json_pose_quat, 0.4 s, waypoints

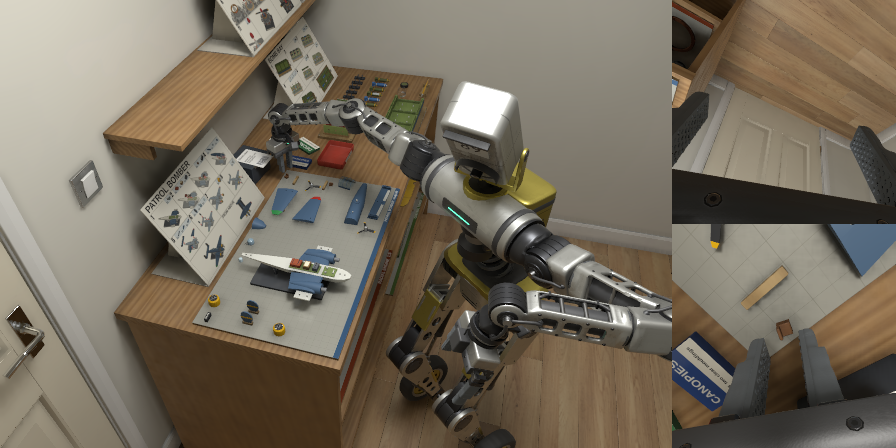R 194 -765 59, 0 0 -100, 97 23 0, 24. L 359 282 272, 29 -17 -94, 50 86 0, 110. Base. Camera 854 702 1228, -37 -64 -67, -85 53 -3
{"right": {"position": [0.194, -0.765, 0.059], "rotation": [0.000, 0.619, 0.785, 0.000], "gripper": 0.024}, "left": {"position": [0.359, 0.282, 0.272], "rotation": [0.166, 0.257, 0.951, -0.045], "gripper": 0.110}, "base": [0.000, 0.000, 0.000]}

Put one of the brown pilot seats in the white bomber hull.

{"right": {"position": [0.194, -0.765, 0.023], "rotation": [0.000, 0.583, 0.813, -0.001]}}
